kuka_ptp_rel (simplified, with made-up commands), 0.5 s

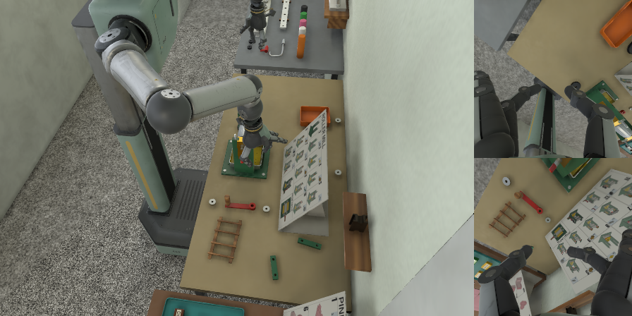R joints 104 53 -121 117 -65 -7 103, 477 -275 306, 12 1 -99, 66 75 8, 54, tips 0 -43 142, 23 103 129, 0 29 131, -23 102 129. L joints 110 73 -122 125 -76 -2 -91, 392 364 324, 0 -1 -100, 63 -78 1, 38, tips 0 29 145, 23 -100 131, 0 -27 147, -23 -103 129. Torso joints 920. Base. Camera 565 -1043 1277, -13 61 -78, 99 16 -5

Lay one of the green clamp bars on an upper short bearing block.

R: PTP_REL {A1 -2.99, A2 5.43, A3 -4.01, A4 -19.27, A5 4.00, A6 7.43, A7 -5.58}
R: GRIP(32.2)
R: SET_thumb({thumb_x 0.0, thumb_y 14.1, thumb_z -8.8})
R: SET_middle({middle_x 0.0, middle_y -1.2, middle_z 0.3})
L: PTP_REL {A1 0.45, A2 0.08, A3 0.21, A4 0.24, A5 -0.50, A6 0.38, A7 0.20}
L: GRIP(37.5)
SET_torso({t1 -3.4})
